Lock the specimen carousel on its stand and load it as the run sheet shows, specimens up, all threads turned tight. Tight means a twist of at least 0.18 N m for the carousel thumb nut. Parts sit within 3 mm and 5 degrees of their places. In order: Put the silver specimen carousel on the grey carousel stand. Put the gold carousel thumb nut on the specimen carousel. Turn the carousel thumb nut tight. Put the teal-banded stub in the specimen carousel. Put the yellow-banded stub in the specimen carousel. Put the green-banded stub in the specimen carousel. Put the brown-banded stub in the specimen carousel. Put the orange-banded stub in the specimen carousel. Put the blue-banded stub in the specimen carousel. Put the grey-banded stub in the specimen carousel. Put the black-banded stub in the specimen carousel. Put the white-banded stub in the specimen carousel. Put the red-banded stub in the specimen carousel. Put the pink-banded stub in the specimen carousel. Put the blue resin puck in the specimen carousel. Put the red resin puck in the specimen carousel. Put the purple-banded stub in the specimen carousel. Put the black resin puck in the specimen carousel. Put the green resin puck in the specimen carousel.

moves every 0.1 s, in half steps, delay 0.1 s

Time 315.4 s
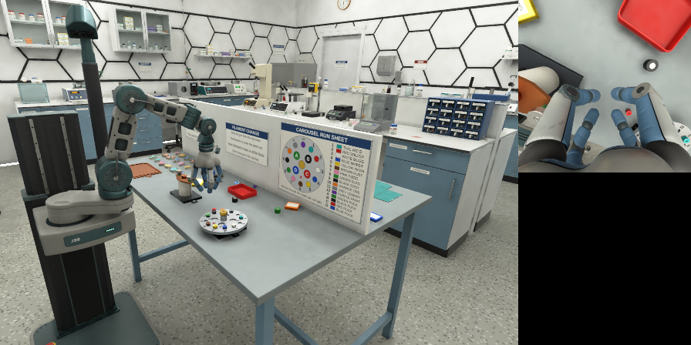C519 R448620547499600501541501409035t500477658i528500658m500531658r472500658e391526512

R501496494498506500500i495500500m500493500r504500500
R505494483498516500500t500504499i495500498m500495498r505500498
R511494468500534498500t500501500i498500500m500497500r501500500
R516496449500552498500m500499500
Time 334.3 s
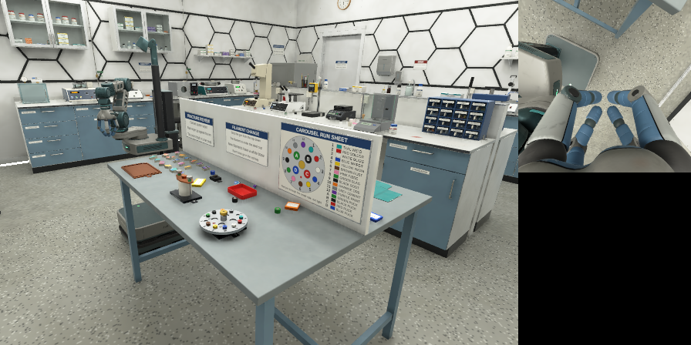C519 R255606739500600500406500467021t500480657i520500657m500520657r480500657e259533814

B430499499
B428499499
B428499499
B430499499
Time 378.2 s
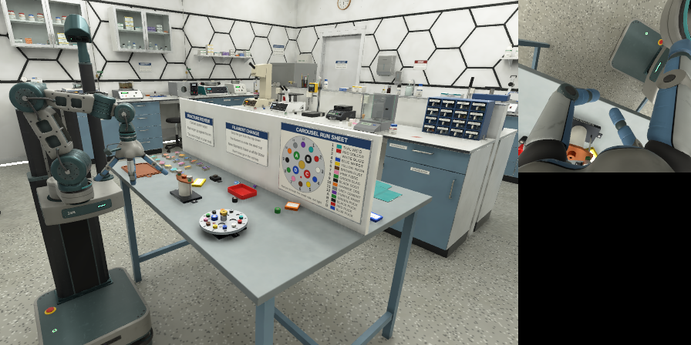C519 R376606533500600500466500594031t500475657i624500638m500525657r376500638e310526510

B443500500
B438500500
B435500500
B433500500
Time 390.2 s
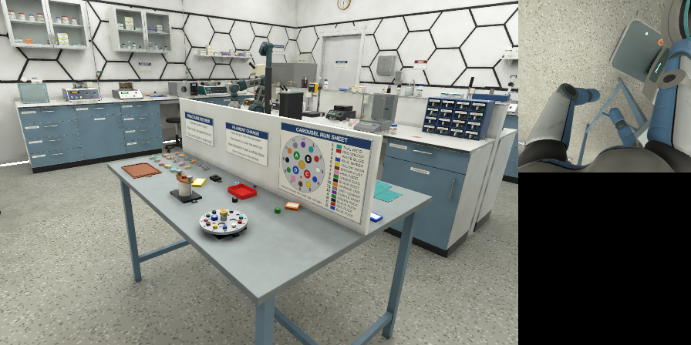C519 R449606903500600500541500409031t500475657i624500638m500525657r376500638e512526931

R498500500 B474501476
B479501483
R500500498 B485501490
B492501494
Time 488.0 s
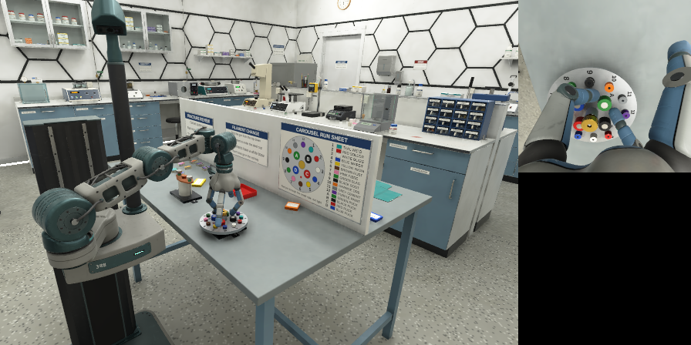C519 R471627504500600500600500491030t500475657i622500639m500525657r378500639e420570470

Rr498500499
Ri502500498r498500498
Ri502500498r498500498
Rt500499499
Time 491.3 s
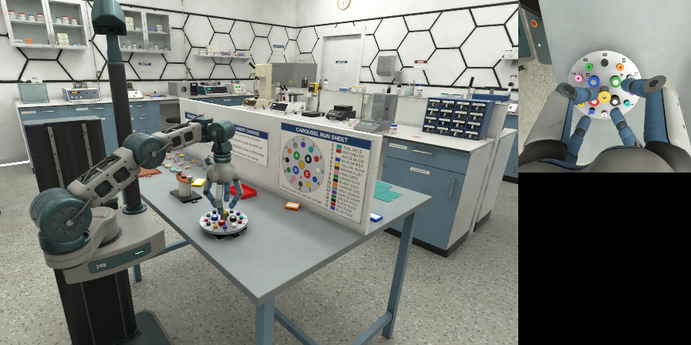C519 R471615495500600500600500491036t500473658i548500658m500527657r451500658e417559464

Ri487500500r512500500
Ri487500500r512500500
Rt500501499i498500499m500498499r502500499
Rt500504498i496500498m500494498r504500498
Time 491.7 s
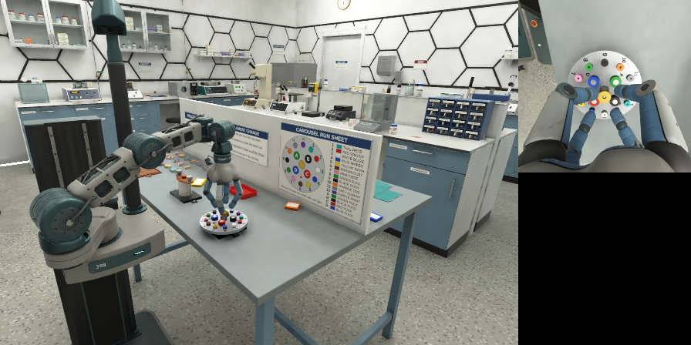C519 R471615495500600500600500491036t500473658i533500658m500527657r465500658e417559464

Rt500501500i498500500m500499500r502500500
Rt500502500i493500499m500496499r507500499
Rt500504498i489500497m500493497r510500497
Rt500498501i498500501m500504501r503500501
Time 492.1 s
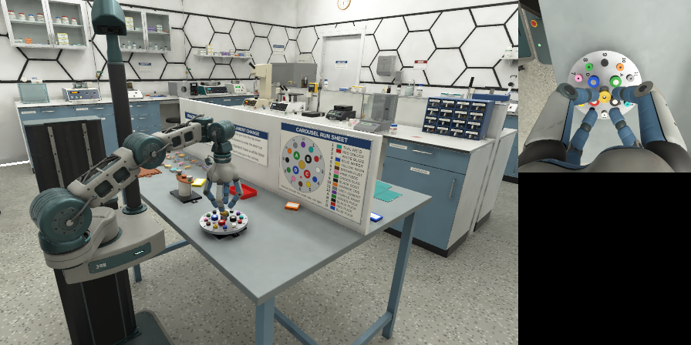C519 R471615495500600500600500491030t500475657i529500657m500524656r469500657e417559464

Rt500496501m500506502
Rr498500502
Rt500496500i504500500m500505501r497500500
R500502500i503500500r498500500
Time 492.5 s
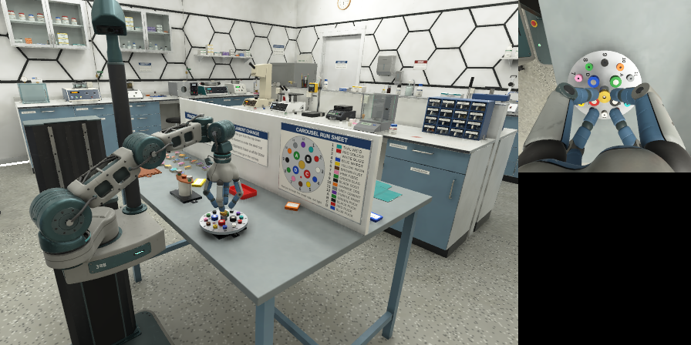C519 R471615495500600500600500491034t500473657i526500657m500526657r473500657e417559464

R500506500
R500510500
R498512500
R498514498
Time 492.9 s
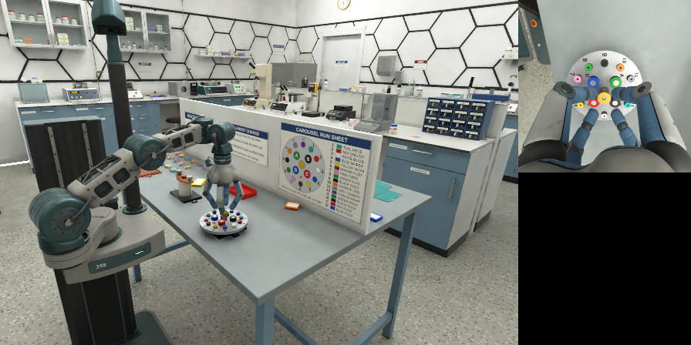C519 R471616495500600500600500491040t500470657i529500657m500529658r471500657e417560465

R500514500
R500514500
R500514500
R498514500
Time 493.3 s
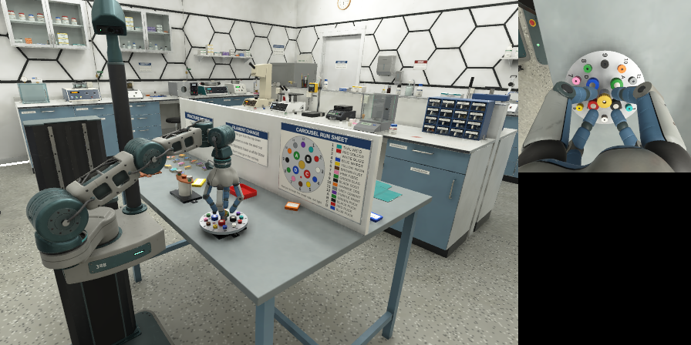C519 R471620495500600500600500491041t500470657i529500657m500530658r471500657e417563465

R498512500
R500508500
hold
hold
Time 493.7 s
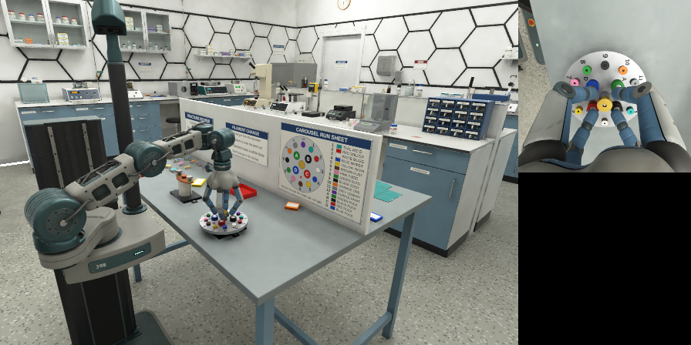C519 R471622495500600500600500491041t500470657i529500657m500530658r471500657e417565466

hold
Rt500504500i495500500m500495500r505500500
hold
Rt500504500i495500500m500495500r505500500
Rt500504500i495500500m500495500r505500500
Rt500504500i495500500m500495500r505500500
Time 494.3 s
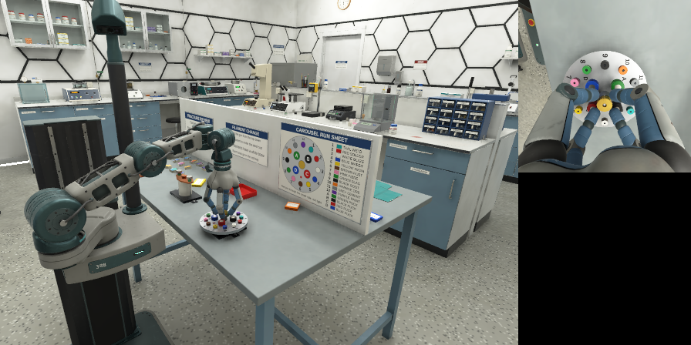C519 R471622495500600500600500491031t500475657i524500657m500525658r476500657e417565465

Rt500504500i495500500m500495500r505500500
Rt500504500i499500500m500495500r499500500
Rt500501500i498500499m500498499r502500499
Rt500508495i485500492m500485492r516500492
Rt500517491i472500484m500473484r528500484
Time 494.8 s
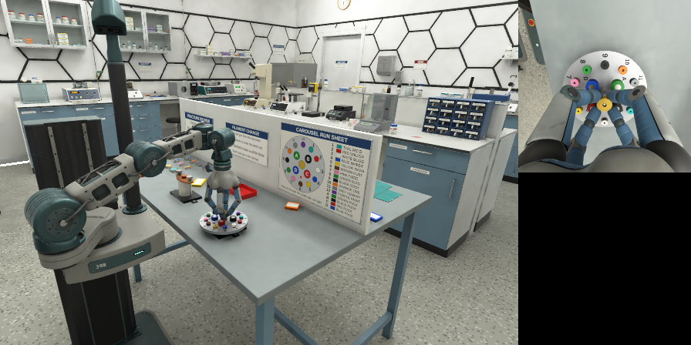C519 R471621495500600500600500491024t500478658i522500658m500521658r478500658e417565465

R500500500502500502500t500522487i465500477m500465477r535500477
Rt500521488i466500478m500467478r534500478
R500500500500500500500
hold
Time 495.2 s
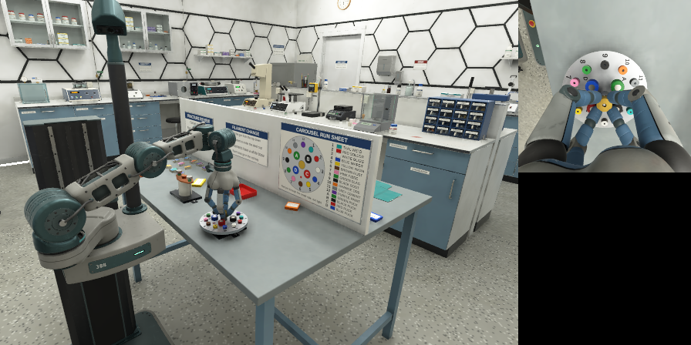C519 R471622495500600501600500491020t500480656i520500657m500519657r481500657e417566465

R498498500
R498498500500502500500
R498498500500512500500
R498498500500524500500
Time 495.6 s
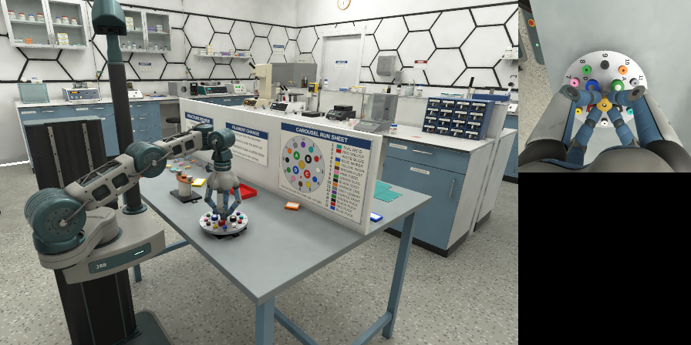C519 R471622495500600500600500491020t500480656i520500657m500519657r481500657e417566465

R500500500500528500500e498500498
R500500500500530500500
R498498500500530500500
R500498500500530502500
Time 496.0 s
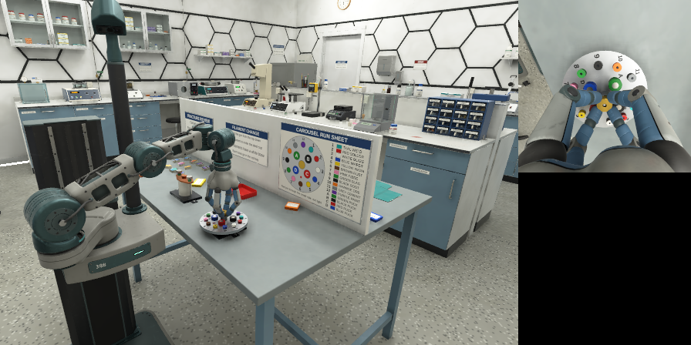C519 R471622495500600500596500470020t500480656i519500657m500519657r481500657e417566465

R500498500500528500500
R500498500500526500500e495502497
R498498500500518500500
hold
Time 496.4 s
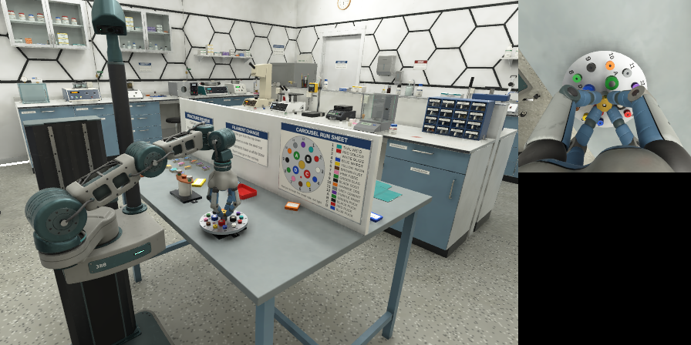C519 R471622495500600500589500454020t500480656i519500657m500519657r481500657e417565466

hold
Rt500515493i474500485m500474485r526500485
Rt500505498i491500496m500491496r509500496
Rt500499500i501500500m500501500r499500500
R500500500t500497500i503500500m500503500r497500500
Rt500495500i505500500m500504500r495500500
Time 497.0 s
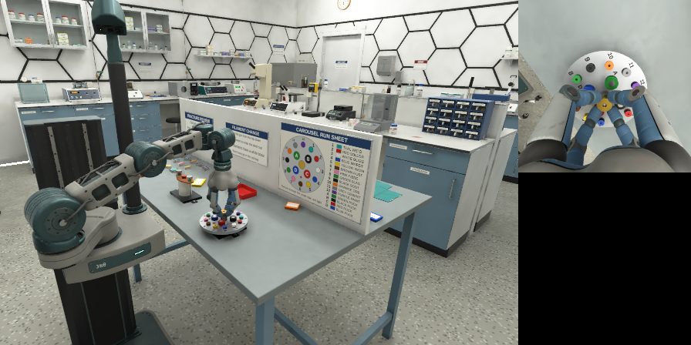C519 R470622495500600500588500453022t500479656i521500657m500521657r479500657e417565465

Rt500492501i508500500m500508500r492500500
Rt500494501
Rr496500500
hold
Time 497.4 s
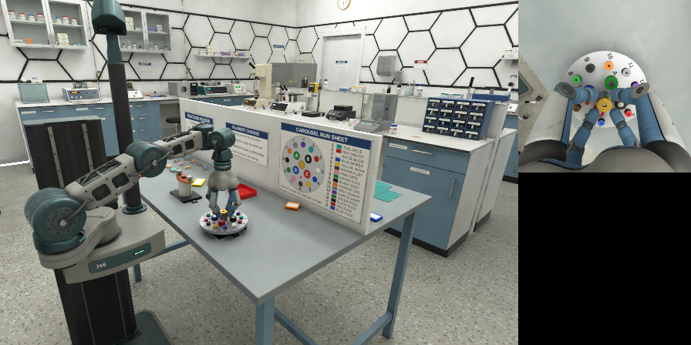C519 R471622495500600500588500452035t500473657i527500657m500526657r473500657e417565465

hold
R500494500t500493500i506500500m500506500r494500500
R500488500t500484501i515500500m500515500r485500500
R500474498r486500500
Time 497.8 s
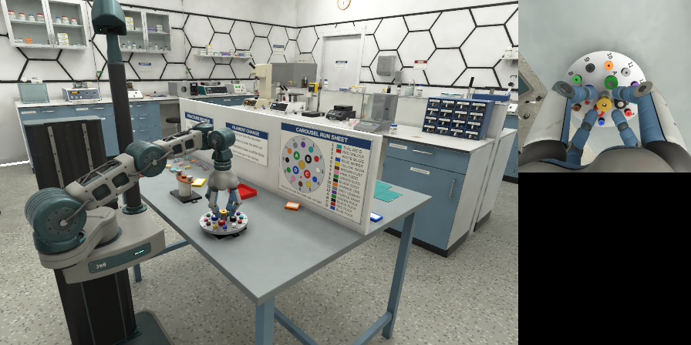C519 R471621495500600500588500452047t500467657i532500657m500533658r468500657e417565465

R498460498t500492500
R494452499
R487448496
R472444490
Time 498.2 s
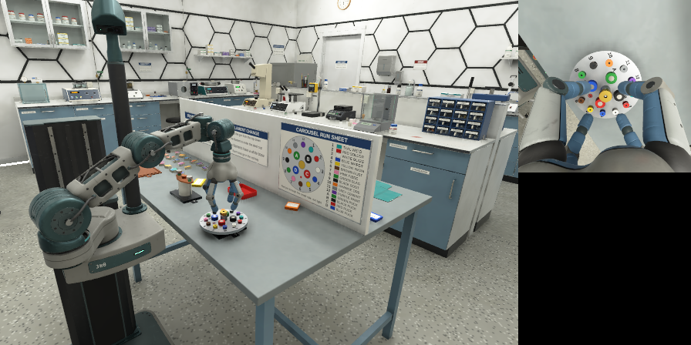C519 R470613495500600500588500452070t500456657i544500657m500544658r456500657e417558464

R459440485
R455442483
R459450486
R472466490
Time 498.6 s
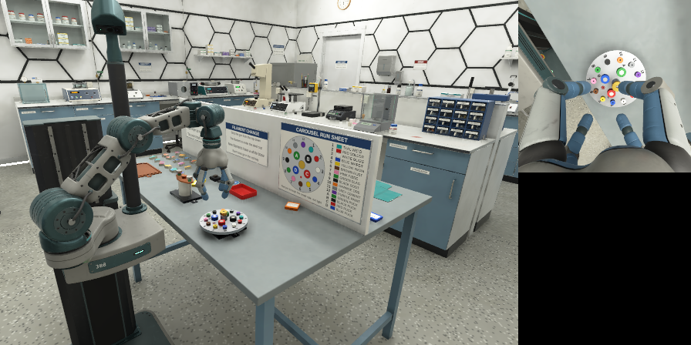C519 R462600492500600500588500452070t500456657i544500657m500544658r456500657e411546459

R485482494
R493494497
R498498500
hold
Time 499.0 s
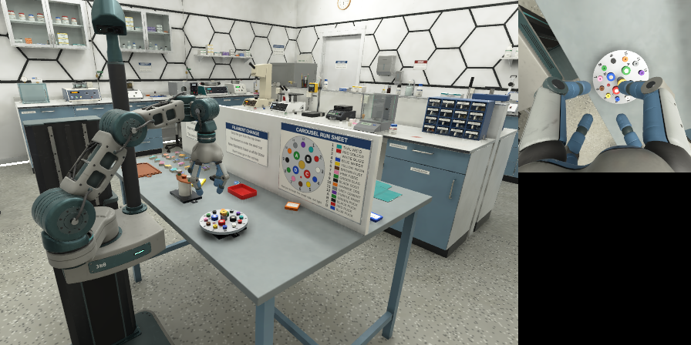C519 R459597491500600500588500452070t500456657i544500657m500544658r456500657e408541457

hold
hold
hold
hold
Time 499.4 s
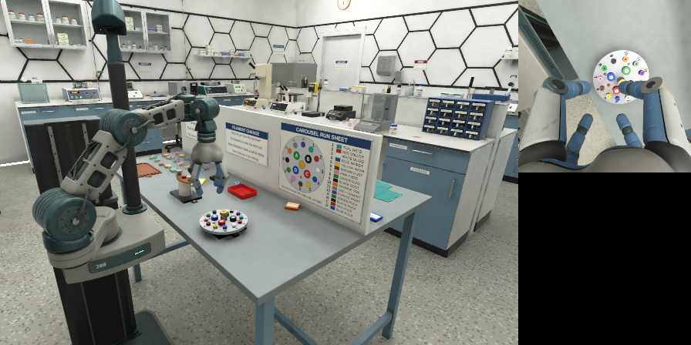C519 R459597491500600500588500452070t500456657i544500657m500544658r456500657e408540457

hold
hold
hold
hold
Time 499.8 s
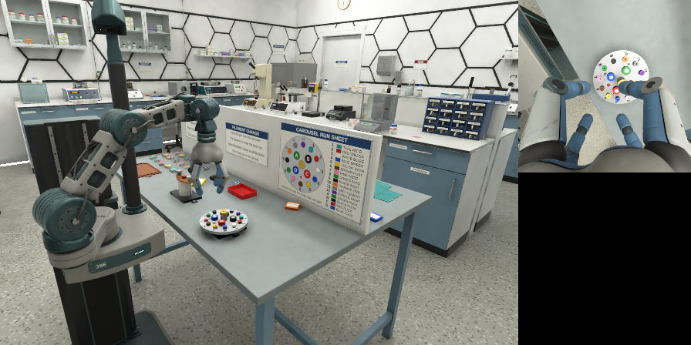C519 R459597491500600500588500452070t500456657i544500657m500544658r456500657e408540457

done
